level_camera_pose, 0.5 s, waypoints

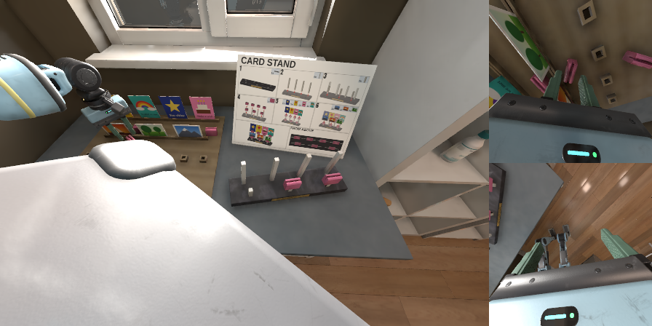R 362 196 -48, 0 100 1, 78 1 -62, 110. L -432 417 436, 1 100 0, -66 0 -75, 33. Base. Head 38 54. Camera 483, 0 81 59, 100 0 0
R591549238500600501578501438110 L392604359501600500434500425033 B500500500 E500500

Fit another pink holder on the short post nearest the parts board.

L392611359501600500434500425033
